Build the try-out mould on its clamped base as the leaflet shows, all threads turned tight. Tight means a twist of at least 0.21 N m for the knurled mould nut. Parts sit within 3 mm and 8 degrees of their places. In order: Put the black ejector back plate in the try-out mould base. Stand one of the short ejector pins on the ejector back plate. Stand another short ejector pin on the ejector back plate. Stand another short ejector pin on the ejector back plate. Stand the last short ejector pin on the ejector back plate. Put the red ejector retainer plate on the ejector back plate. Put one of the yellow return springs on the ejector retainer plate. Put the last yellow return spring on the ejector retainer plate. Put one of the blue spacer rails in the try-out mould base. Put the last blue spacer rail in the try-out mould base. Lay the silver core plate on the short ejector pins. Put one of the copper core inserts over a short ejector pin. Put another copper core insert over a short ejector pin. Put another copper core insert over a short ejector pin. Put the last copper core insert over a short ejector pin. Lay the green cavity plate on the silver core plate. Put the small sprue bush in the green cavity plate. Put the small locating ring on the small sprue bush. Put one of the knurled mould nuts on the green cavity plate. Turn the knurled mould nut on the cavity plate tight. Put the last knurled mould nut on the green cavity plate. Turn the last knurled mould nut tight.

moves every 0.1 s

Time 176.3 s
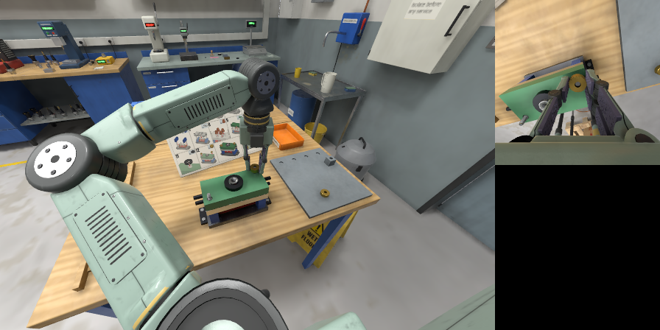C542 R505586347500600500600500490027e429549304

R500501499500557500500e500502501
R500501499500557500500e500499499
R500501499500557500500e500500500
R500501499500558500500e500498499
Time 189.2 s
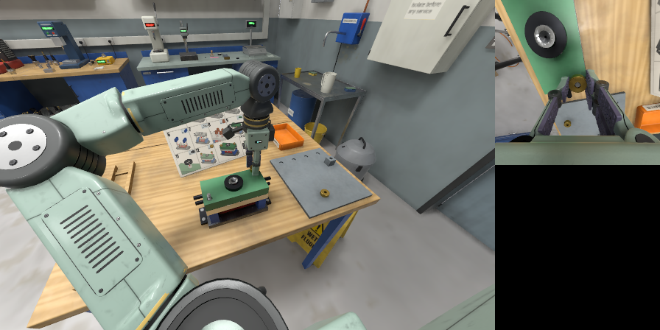C542 R505587346500600500488500599028e430538297

hold
hold
R500500500500504500494
R500500501500524500500e498515509
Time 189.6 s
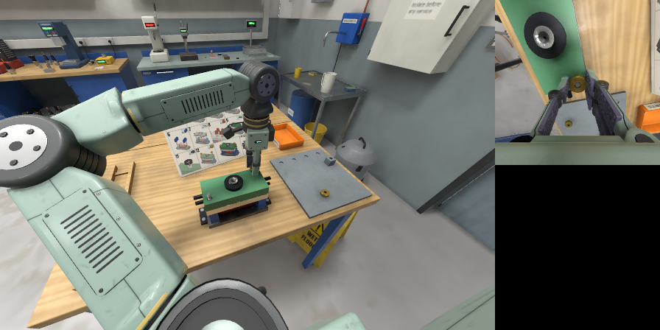C542 R505587346500600500489500599027e430538297

R500500501500545500500
R500500501500557500500
R500500501500559500500
R500500501500559500500e499515508
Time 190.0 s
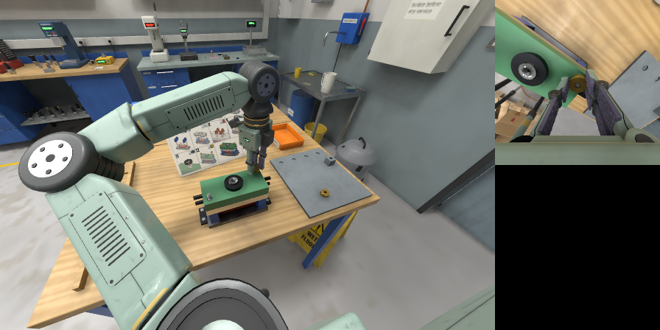C542 R505587346499600500566501575027e429548303

R500500500500558500500e500507504
R501500500500558500500e500500500
R501500500500559500500e500503502
R500500500500558500500e500502501
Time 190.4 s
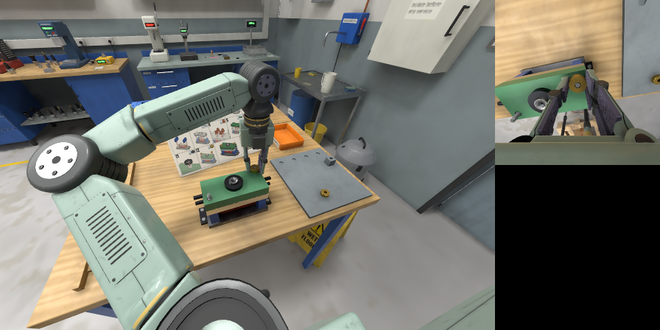C542 R505587347500600500600500502027e429550304

R500500499499558500500e500500500
R500500499499558500500e500500500
R500500499500559500500e500498499
R500500499500559500500e500500500
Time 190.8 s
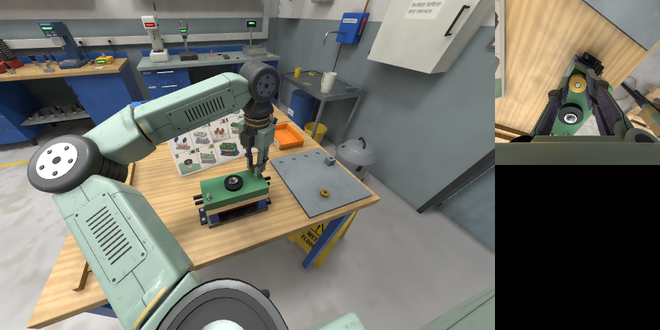C542 R506587347500600500569500427027e429550304

R500500499499559500500e499499499
R500500499499559500500e500497499
R499500499500560500500e500500500
R499500499500559500500e500498499
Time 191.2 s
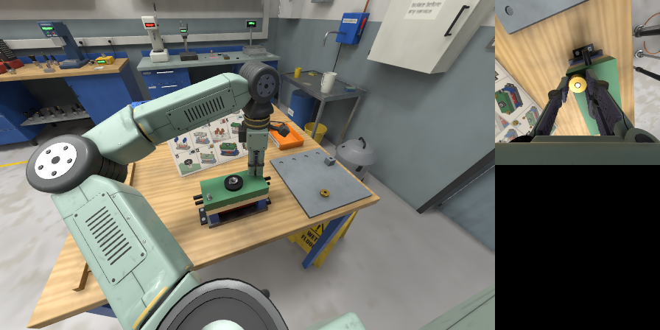C542 R506587346500600500492500400027e429550304

R499500499500558501500e500504502
R499500499500559501500e499501500
R499500499500559500500e500502501
R498500499500558500500e499499499
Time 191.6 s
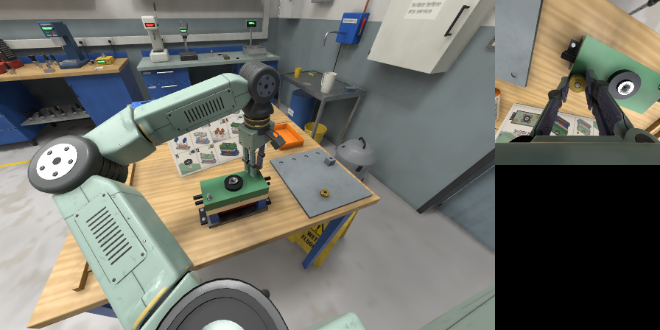C542 R506587346500600500421500439027e429550304

R498500500500559501500e500498499
R498500500500558501500e500500500
R498500500500559500500e499498498
R499500500500560500500e499504501
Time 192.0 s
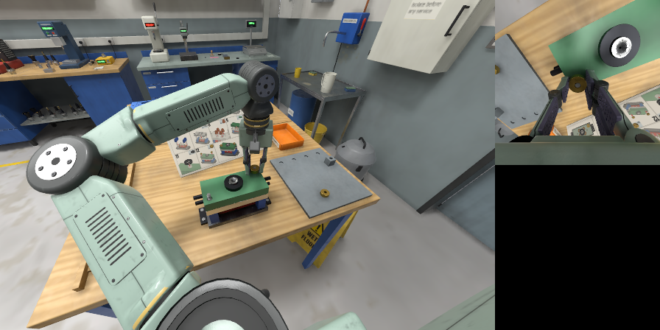C542 R505588346500600500402500519027e429550304

R499500501500556500500e500499500
R499500501500543500500e500499500
R499500501500528500510
R499500501501514500508
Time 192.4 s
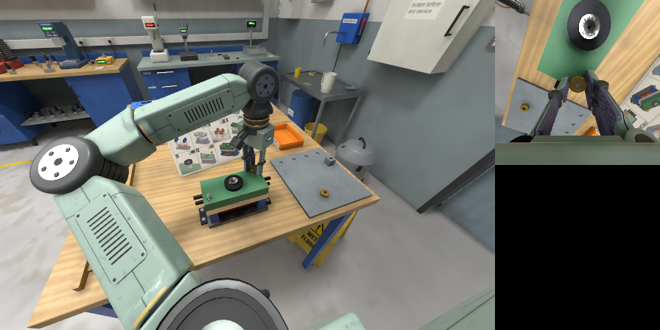C542 R505588346500600499426501567029e429551304

hold
hold
R501500499500496500500
R501500500500477500500
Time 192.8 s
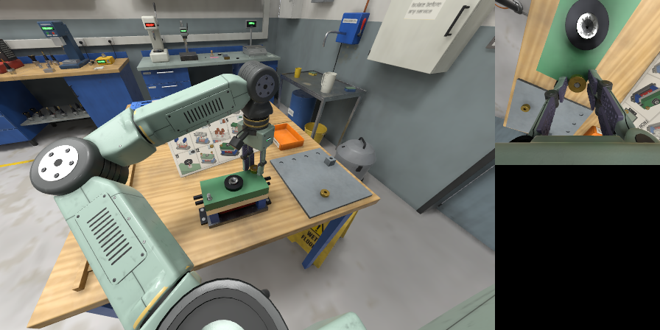C542 R505588346500600500424500565035e429551304

R500500500500456500500
R500500500500444500500e502473486
R500500499500441500500
R500500500500440500500e502486493
